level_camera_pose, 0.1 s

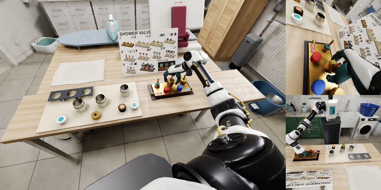R 197 566 577, 1 100 0, -90 1 44, 51, tips 15 13 125, 24 80 126, 6 79 126, -10 40 66, -21 39 60. Base. Camera 630, 1 78 63, 100 -2 0
R549642394501600500410501544051t500500500i500500500m500500500r500500500l500500500 B500500500

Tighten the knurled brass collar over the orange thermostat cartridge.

R549641394501600500400501507041t500504500i500495500m500494500r500500499
